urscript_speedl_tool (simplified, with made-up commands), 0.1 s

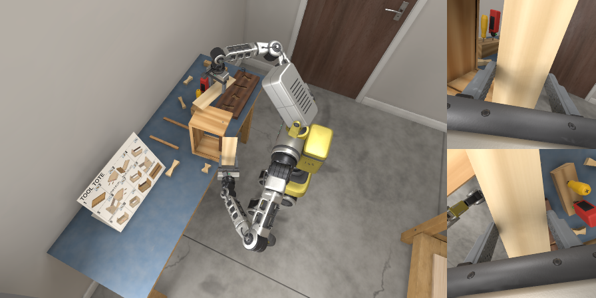R -1 1115 1071, 0 100 0, -78 0 62, 71. L 62 1309 750, 1 0 100, 100 0 -1, 71. Base. Camera 1473, 2 85 52, 100 -3 0

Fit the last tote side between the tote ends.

right: speedl(in_tool([0.000, 0.000, 0.000, 0.00, 0.00, 0.00]), a=5)
right: rq_move(112)
left: speedl(in_tool([-0.055, 0.031, 0.052, 0.00, 0.00, 0.00]), a=5)
left: rq_move(112)
set_base([0.000, 0.000, 0.00])
